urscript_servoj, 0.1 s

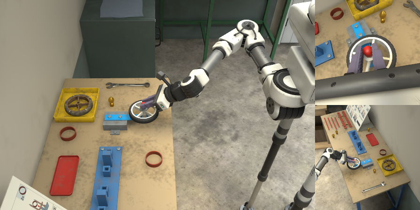R joints 84 101 -93 137 -140 66 85, 733 -137 119, 78 -22 -58, -27 -96 1, 19. Torso joints 608. Base. Camera 698 799 1013, -1 -72 -69, -100 2 0
servoj([1.4586, 1.7684, -1.6192, 2.3868, -2.4401, 1.1606, 1.4877])
rq_move(210)
set_torso([0.608])
set_base([0.000, 0.000, 0.0000])

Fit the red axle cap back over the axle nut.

servoj([1.4560, 1.7726, -1.6146, 2.3802, -2.4195, 1.1580, 1.4789])
rq_move(254)
